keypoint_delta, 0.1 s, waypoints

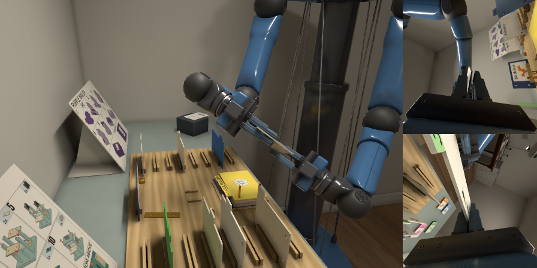R 160 233 586, 75 41 -52, 60 -76 27, 7. L 210 306 687, -75 -40 53, -59 76 -26, 16. Base. Camera 489, 0 36 93, 100 -1 0

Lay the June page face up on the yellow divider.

R501498499502498502495509498 L501500500509488504490512495 B500500500
